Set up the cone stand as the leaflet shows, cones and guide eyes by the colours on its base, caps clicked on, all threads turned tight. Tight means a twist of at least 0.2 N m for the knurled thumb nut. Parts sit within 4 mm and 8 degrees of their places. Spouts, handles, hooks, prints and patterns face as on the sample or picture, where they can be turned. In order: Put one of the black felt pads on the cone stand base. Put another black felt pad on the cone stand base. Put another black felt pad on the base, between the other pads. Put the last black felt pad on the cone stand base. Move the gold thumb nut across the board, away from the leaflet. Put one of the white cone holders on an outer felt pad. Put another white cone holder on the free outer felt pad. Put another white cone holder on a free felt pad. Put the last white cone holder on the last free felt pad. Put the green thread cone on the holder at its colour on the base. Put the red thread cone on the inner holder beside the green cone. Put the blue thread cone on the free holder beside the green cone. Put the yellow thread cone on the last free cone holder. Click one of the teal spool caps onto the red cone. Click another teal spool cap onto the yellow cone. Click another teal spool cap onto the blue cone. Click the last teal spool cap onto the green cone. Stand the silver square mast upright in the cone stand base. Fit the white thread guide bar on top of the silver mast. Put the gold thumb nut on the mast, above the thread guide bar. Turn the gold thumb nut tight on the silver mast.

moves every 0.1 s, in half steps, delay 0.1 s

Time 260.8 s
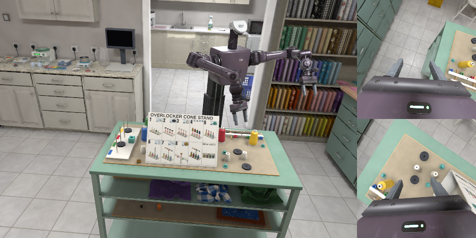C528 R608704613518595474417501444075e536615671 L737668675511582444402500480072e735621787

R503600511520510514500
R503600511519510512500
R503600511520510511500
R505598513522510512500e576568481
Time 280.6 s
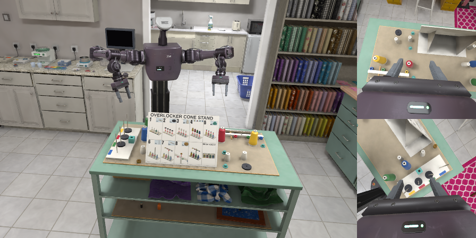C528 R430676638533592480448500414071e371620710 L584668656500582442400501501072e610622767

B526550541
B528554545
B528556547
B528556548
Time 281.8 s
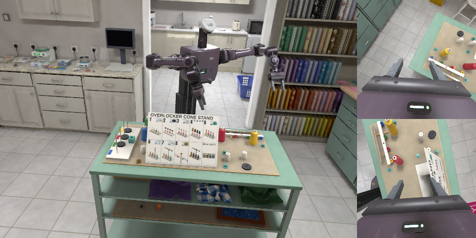C528 R551676626536593492480499402071e464620673 L690669694518582445405500468072e673621805

B507505507
B515512514
B524520523
B531527531
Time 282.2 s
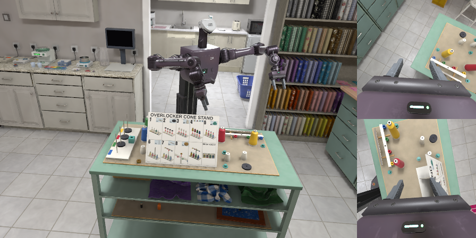C528 R558676624538592493483500401071e477620667 L694667696521582446406501465072e679621808

B537532536
B541536540
B543538543
B544539546
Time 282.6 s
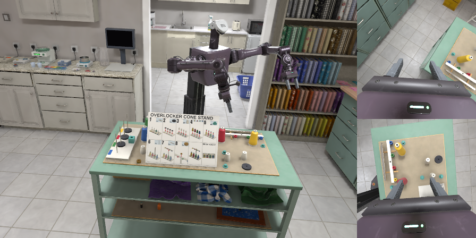C528 R606676621537593499497500400071e514620655 L732669712527582450412500452072e697621819

B545539546
B544539545
B541537542
B537533538
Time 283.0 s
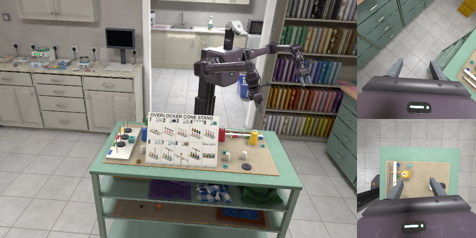C528 R648676625537593503509500400071e556620646 L761668730533582453419500442072e716621834

B532528532
B526522526
B519515519
B511509511
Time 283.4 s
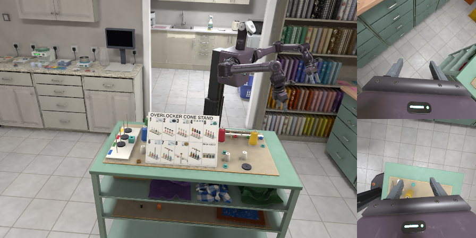C528 R681676632537593506519499402071e582620644 L784669748538582457425500434072e725622845

hold
hold
hold
hold
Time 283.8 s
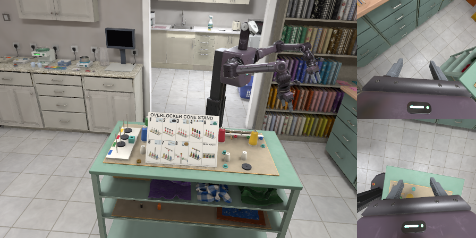C528 R682676632537593507519500402071e584620644 L784668749538582457425500434072e726621845

hold
hold
hold
hold
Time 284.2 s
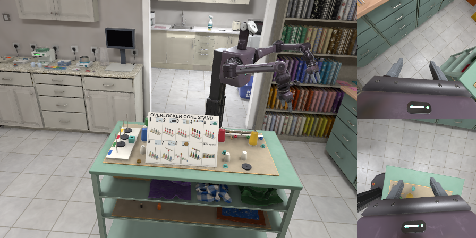C528 R683676632537593507520500402071e585620644 L784669748538582457425500434072e726621845

hold
hold
R487510493501502501504
R476524482504506501500
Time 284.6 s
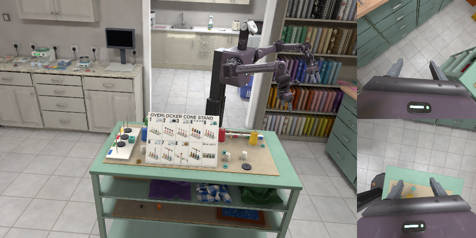C528 R682676632537593507519500402071e584621644 L784668749538582457425500434072e726621845

R455542466507510504500
R439556453510512507500
R431564448512514508500
R431564445512514508500
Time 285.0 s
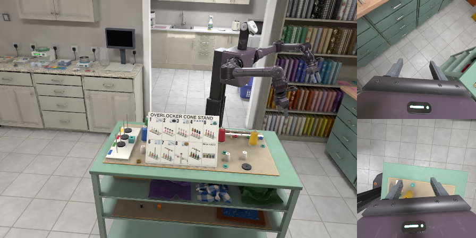C528 R672687623534594510511507401075e579626644 L784668749538582457425500434072e726621845

R431566445509514508500
R431566445507516510500
R429564447505516513500
R429564447502516513500
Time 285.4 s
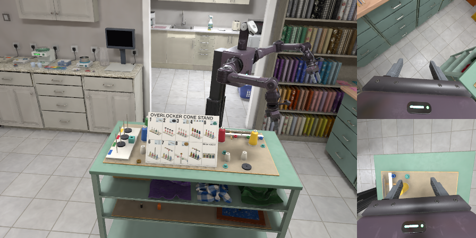C528 R655704609527595513498514401075e577630644 L784668748538582457425500434072e726621845

R431564445499514513500e511500497
R429566444498514514500e520500494
R431562442496514516500
R428566445496512516500
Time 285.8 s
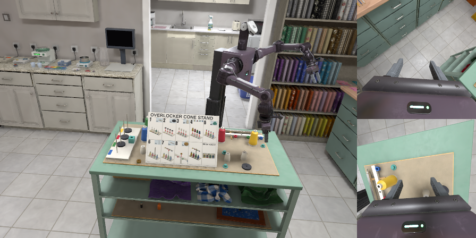C528 R639719596518598510485513402075e580631643 L784668748538582457425500434072e726621845

R429566444493510516500
R429564444490508516500
R429564444489506517500
R432564447489504517500e549540492
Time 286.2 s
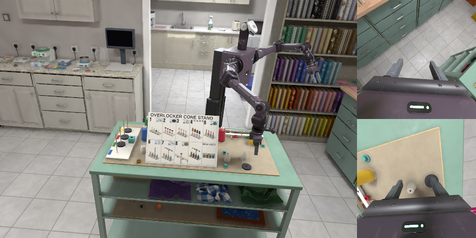C528 R624734582506600504478505403075e587635641 L784668748538582457425500434072e726621845

R452564463492504512500e544550495
R473564482496502507500e544546497
R489542495
R497520500
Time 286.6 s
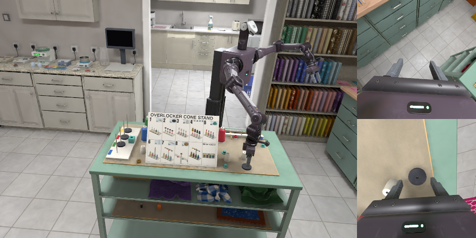C528 R617747576500600501476501403075e595644641 L784668748538582457425500434072e726622845

hold
hold
hold
hold
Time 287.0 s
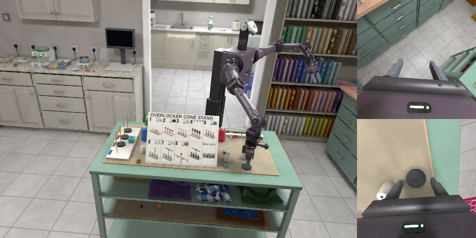C528 R617748576500600500476500403075e595644641 L784668748538582457425500434072e726622845

hold
hold
R500496506
hold
hold
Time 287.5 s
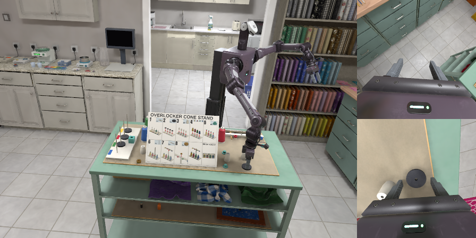C528 R617748576500600500476500403075e595644641 L784668748538582457425500434072e726621845

hold
R503502506
R503508506
R500516506
R499520504
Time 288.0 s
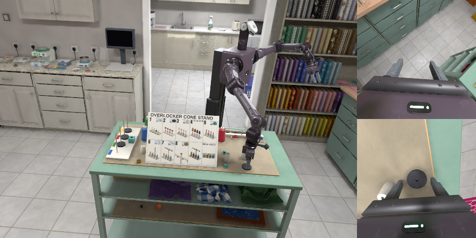C528 R617749577500600500476500403075e596645641 L784668748538582457425500434072e726622845

R500518503
R499514504
hold
R499500504
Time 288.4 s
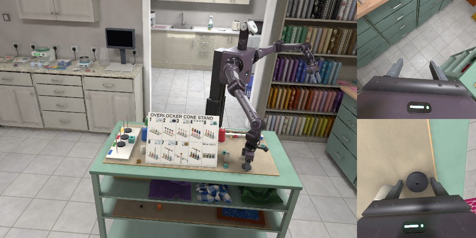C528 R617753577500600500476500403075e597647641 L784668748538582457425500434072e726621845

hold
R497500503500502500497
hold
hold
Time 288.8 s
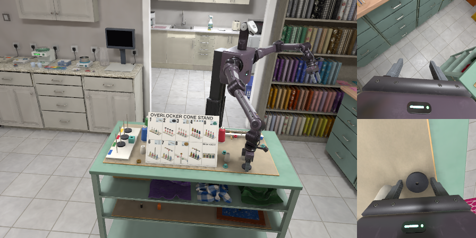C528 R617753577500600500476500403074e597647641 L784668749538582457425500434072e726622845

hold
R499500504500500500497
hold
R499500504500500500497
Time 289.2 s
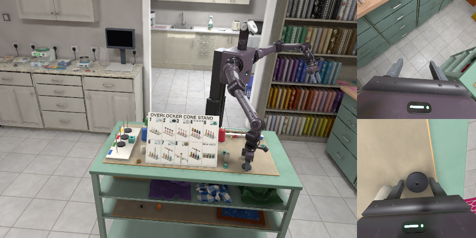C528 R617753577500600500476500403069e597647641 L784668748538582457425500434072e726622845

hold
R497500503500500500497
hold
R497500503500500500497
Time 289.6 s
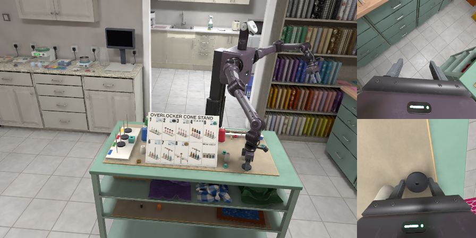C528 R617753577500600500476500403060e597647641 L784668749538582457425500434072e726622845

hold
R500500503500500500497
hold
hold
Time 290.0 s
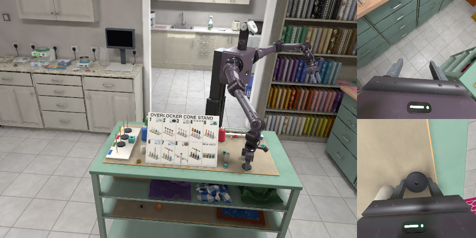C528 R617753577500600500476500403058e597648641 L784668749538582457425500434072e726621845

hold
R499484504
R499462504
R497434503499508499500
R496418504499518499500
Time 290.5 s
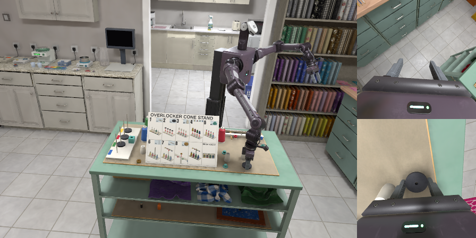C528 R617748577500600500475500403058e593643641 L784668748538582457425500434072e726622845

R494438506500528500500
R494472506500534500500
R494490506500538500500
R494492506500538500500
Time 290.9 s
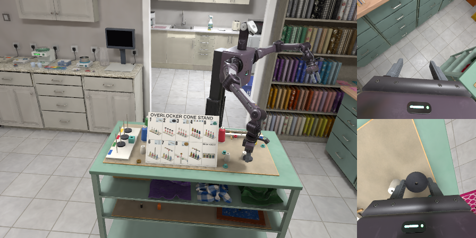C528 R616737577500600499450500413058e588639641 L784668748538582457425500434072e726621845

R494490506499538501500
R494490506499538501500
R494490506500538500500
R494490506499538499500
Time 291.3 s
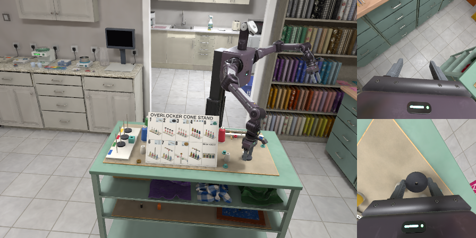C528 R615736578500600499430499429058e586639642 L784668748538582457425500434072e726622845

R493492504499538499500
R493492504500538500500
R494490506500538500500
R494490506500538500500
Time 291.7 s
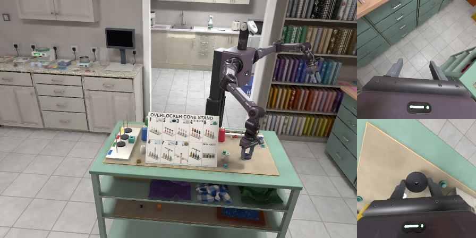C528 R614734578500600498410499456058e583639642 L784668748538582457425500434072e726621845

R494492506500538500500
R494492506499536499500
R494490506499536499500
R494490506500538500500
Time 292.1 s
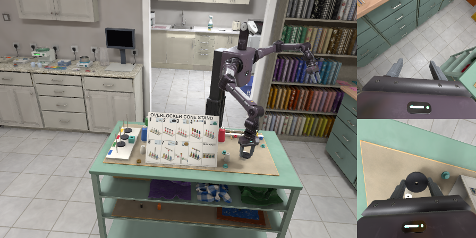C528 R613733579500600498402499480058e581639643 L784668748538582457425500434072e726621845

R494490506500538500500
R494490506500538500500
R494490506500538500500
R494490506501538499500
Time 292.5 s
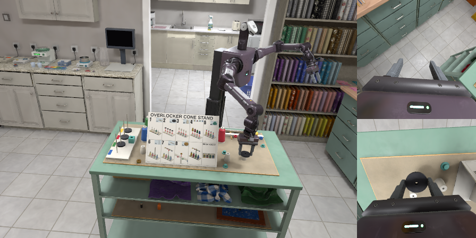C528 R612731579499600499400499509058e580639643 L784668748538582457425500434072e726621845

R494492506501538499500
R494492506500538500500
R494490506500538500500
R494490506499538499500
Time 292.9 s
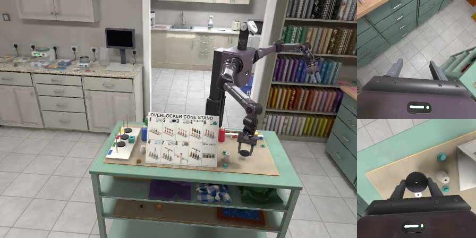C528 R610729580500600499409500541058e578639644 L784668748538582457425500434072e726621845

R494490506499536499500
R494492506500536500500
R494492506501538499500
R494492506501536499500
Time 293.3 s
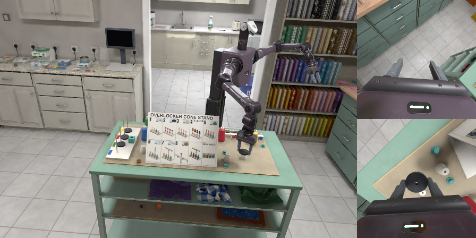C528 R610728580500600499422501563058e576639644 L784668748538582457425500434072e726621845

R496492504500526500500
R499494504500516500500e506494497
R499496504
R500496503500502500500
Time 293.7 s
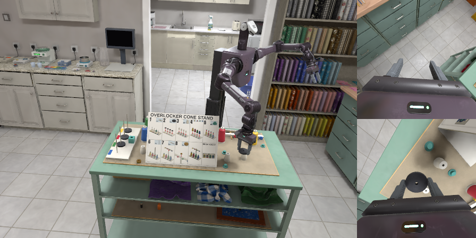C528 R609727581500600500435500576058e576638644 L784668748538582457425500434072e726622845

hold
hold
R500494503 L500496503
R500484503e507486498 L499486504e503486494
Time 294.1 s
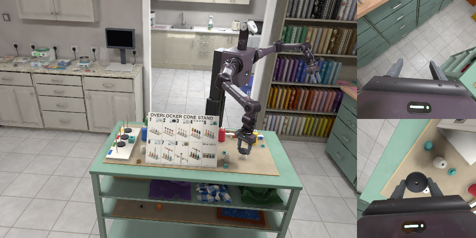C528 R609727581500600500435500576058e576638644 L784668748538582457425500434072e727621845

R499470504e507470498 L499472504e501470496
R499458504e504462498 L499458504e503460494
R497450503e504462498 L497452503e504460493
R499450501e507462498 L499452501e504458493
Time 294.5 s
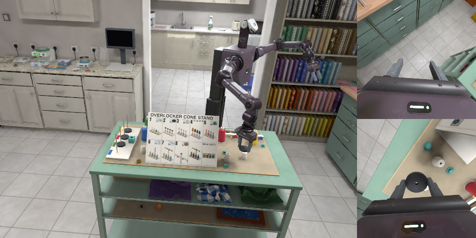C528 R609718581500600500435500576058e576631644 L784660748538582457425500434072e726614845

R500454503e507460498 L500456503e503456494
R502458504e507460498 L500460503e501458496
R499462504e507464498 L499464504e501464496
R499466504e507468498 L499468504e504468496
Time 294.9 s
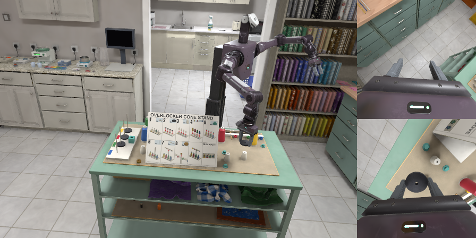C528 R609710581500600500435500576058e576622644 L784652748538582457425500434072e726605845

R499462504e507464498 L499462504e504462496
R499456504e508458497 L499458504e503456494
R500454503e508456497 L499456504e503456494
R500458503e508458497 L499460504e503458494
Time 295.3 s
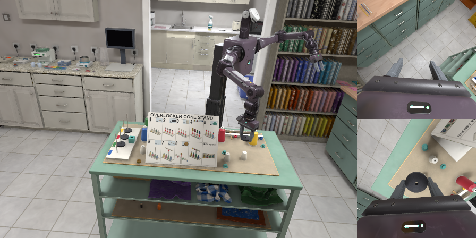C528 R609702581500600500435500576058e576613644 L784643748538582457425500434072e727596845

R500468503e508464497 L500470503e503462497
R500482503e508476497 L500482503e503474497
hold
hold
